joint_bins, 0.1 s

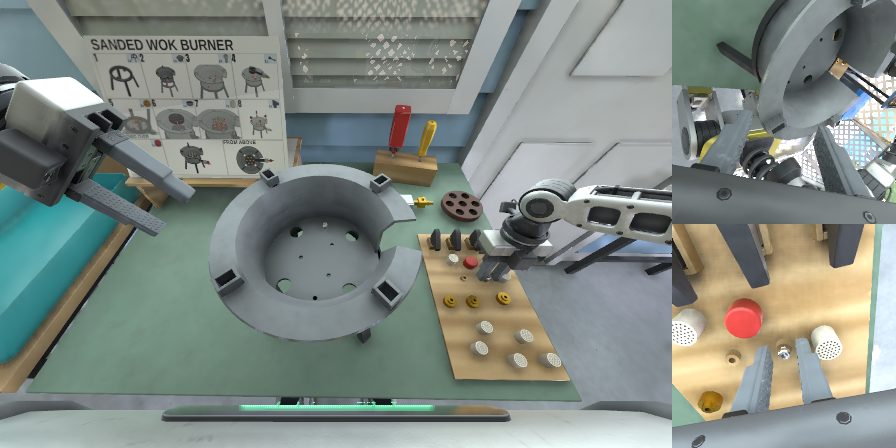R joints 83 70 -113 107 85 -70 38, 338 -350 22, -17 0 -99, -1 -100 0, 23. L joints 49 76 -28 126 130 -88 62, 288 198 304, -16 -65 -74, 22 -76 61, 58. Torso joints 419. Base. Head 0 52. Camera 115 0 497, 62 0 -79, 0 -100 0

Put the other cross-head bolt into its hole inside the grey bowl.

128 128 128 128 128 128 128 46 128 128 128 128 128 128 128 135 128 128 128 128 128 128
